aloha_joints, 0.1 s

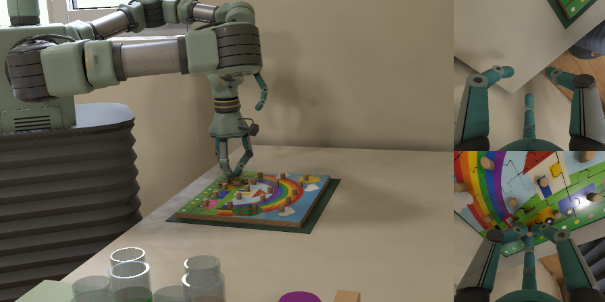R joints 95 20 -107 106 -117 88 67, 455 -49 42, 3 1 -100, -99 11 -3, 7, tips 0 -11 146, 10 6 146, -10 6 147. L joints 110 29 -112 83 -100 96 -121, 566 185 155, 0 0 -100, -77 -64 0, 60, tips 0 38 147, 33 -19 146, -33 -19 146. Torso joints 247. Base. Camera 78 -1376 439, 26 93 -24, 96 -28 -5
[1.915, 0.513, -1.962, 1.444, -1.753, 1.678, -2.116, 0.42, 0.000, 0.038, 0.147, 0.033, -0.019, 0.146, -0.033, -0.019, 0.146, 1.663, 0.351, -1.860, 1.854, -2.040, 1.535, 1.162, 0.05, 0.000, -0.011, 0.146, 0.010, 0.006, 0.146, -0.010, 0.006, 0.147, 0.247, 0.000, 0.000, 0.000]

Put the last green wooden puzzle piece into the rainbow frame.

[1.915, 0.513, -1.962, 1.444, -1.753, 1.678, -2.116, 0.42, 0.000, 0.038, 0.147, 0.033, -0.019, 0.146, -0.034, -0.019, 0.146, 1.641, 0.347, -1.869, 1.854, -2.064, 1.519, 1.182, 0.00, 0.000, -0.004, 0.143, 0.001, 0.001, 0.142, 0.000, 0.000, 0.142, 0.247, 0.000, 0.000, 0.000]
